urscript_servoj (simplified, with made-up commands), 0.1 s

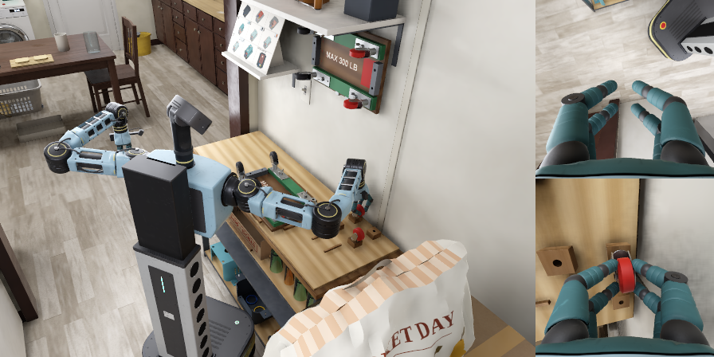R joints 109 98 -104 100 -100 84 -141, 412 -556 82, 20 -14 -97, 79 -57 24, 14, tips 18 -15 130, 19 16 130, -19 17 131, -19 -14 130. L joints 79 126 -60 133 -71 100 -129, 231 448 165, 0 0 -100, -75 -66 0, 19, tips 18 17 131, 19 -18 131, -19 -18 131, -19 17 131. Torso joints 593. Base. Camera -942 -756 1129, 75 34 -57, 41 -91 1
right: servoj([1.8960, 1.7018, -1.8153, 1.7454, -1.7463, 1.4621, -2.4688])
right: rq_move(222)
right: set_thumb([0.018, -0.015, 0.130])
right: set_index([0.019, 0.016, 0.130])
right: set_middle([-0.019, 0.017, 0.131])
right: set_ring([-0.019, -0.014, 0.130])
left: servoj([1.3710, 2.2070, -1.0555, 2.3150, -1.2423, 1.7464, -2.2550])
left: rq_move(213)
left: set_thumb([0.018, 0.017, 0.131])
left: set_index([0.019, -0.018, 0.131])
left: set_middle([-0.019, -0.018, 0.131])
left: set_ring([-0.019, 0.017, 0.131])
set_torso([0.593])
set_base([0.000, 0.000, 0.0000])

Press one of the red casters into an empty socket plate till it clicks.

right: servoj([1.8972, 1.7010, -1.8132, 1.7448, -1.7470, 1.4635, -2.4688])
right: rq_move(255)
right: set_thumb([0.018, 0.018, 0.109])
right: set_index([0.019, -0.029, 0.094])
right: set_middle([-0.019, -0.030, 0.093])
right: set_ring([-0.019, 0.030, 0.093])
set_base([0.000, 0.000, -0.0001])
